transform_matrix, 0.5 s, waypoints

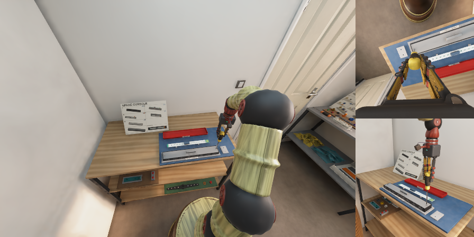R 459 -355 229, 0 1 -100, 50 87 1, 30. Camera 54 156 901, 69 -28 -67, -38 -93 0
matrix: -0.869 0.495 -0.004 0.459 0.495 0.869 0.009 -0.355 0.008 0.006 -1.000 0.229; gripper: 0.030

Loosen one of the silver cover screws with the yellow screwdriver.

matrix: 0.082 0.997 -0.004 0.455 0.997 -0.082 0.007 -0.358 0.006 -0.004 -1.000 0.230; gripper: 0.000
